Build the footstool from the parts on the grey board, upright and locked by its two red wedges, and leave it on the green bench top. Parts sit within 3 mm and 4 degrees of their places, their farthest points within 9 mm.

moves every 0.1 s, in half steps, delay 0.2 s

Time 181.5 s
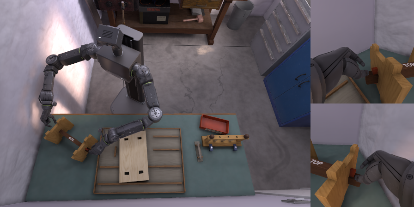C564 R335789344535583457440484422013t513521605i513558605m506536562r491534555l482532550e327760457 L411787300435576507535522591006t513474605i513447605m505463562r491467556l482467550e515757352

R498498506494502496500
hold
hold
hold
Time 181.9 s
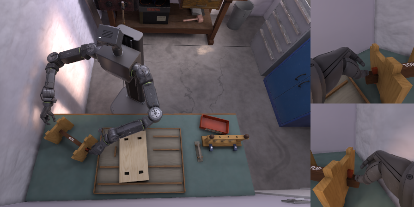C564 R334787346536576446436478426013t513521605i513558605m506536562r491534555l482532550e326762463 L411787300435576507535522591006t513474605i513447605m505463562r491467556l482467550e515757352

R506498496506498504500t500505500i500496500
R511498487517494507500
R518498473531488512500i500496500
R525500462543484515500t500507498i501494498
R527502458547482516500t499500500i500499500
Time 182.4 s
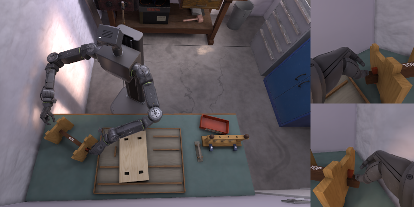C564 R334787346536578449437480425009t513524605i513555605m506536562r491534555l482532550e326762461 L410787300435576507535522591006t513474605i513447605m505463562r491467556l482467550e515757352

R527504464543482517500t500505499i500496499e527466404
R520508476531488512500t501510497i501491497m500500498r500500498l501501498e522476428
R513510487519492509500t500498501i500501501m499500500r500501500l500500501e517486455
R506510496r500500501l500500501
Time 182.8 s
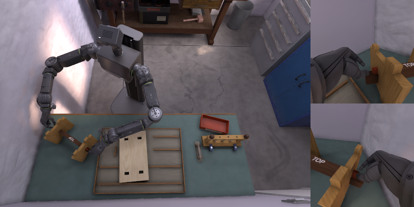C564 R338789340533591474446495416003t513528604i513552605m506536562r491534555l482532550e329757447 L411787300435576507535522591006t513474605i513447605m505463562r491467556l482467550e515757352

R502508500t499496502i499504502m500500501r500500501
Rt500504500i500497500
Rt500506500i500495500
Rt500506500
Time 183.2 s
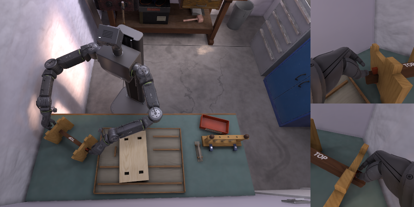C564 R340790338530594483449500414004t513528605i513551605m505536562r492534556l482533550e331755442 L411787300435576507535522591006t513474605i513447605m505463562r491467556l482467550e515757352

Rt500501500i500499500
Rt501508497i501493497m500500499r500500499l500500499
Rt501507497m500500498r500500498
Rt500509497i501492497l501501498
